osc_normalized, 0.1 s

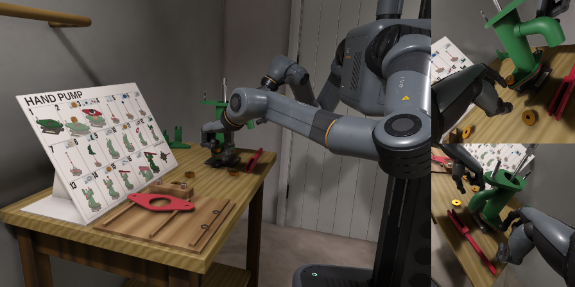R 416 -71 104, -2 8 -100, 98 22 -1, 14, tips 17 25 108, 26 67 109, 6 44 75, -13 40 67. L 509 123 54, 7 -22 -97, -78 60 -19, 23, tips 17 -20 124, 26 -75 125, 6 -44 75, -13 -40 67. Base. Camera 395 1016 326, 13 -96 -26, -99 -14 1

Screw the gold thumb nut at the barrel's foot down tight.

[0.000, 0.000, 0.000, 0.000, 0.000, 0.000, 0.72, 0.000, 0.000, 0.000, 0.000, 0.000, 0.000, 0.000, 0.000, 0.000, 0.000, 0.000, 0.000, 0.039, -0.013, 0.005, -0.012, -0.008, 0.003, 0.59, 0.003, -0.020, -0.003, 0.000, 0.026, -0.003, 0.000, 0.000, 0.000, 0.000, 0.000, 0.000, 0.000, 0.000, 0.000]
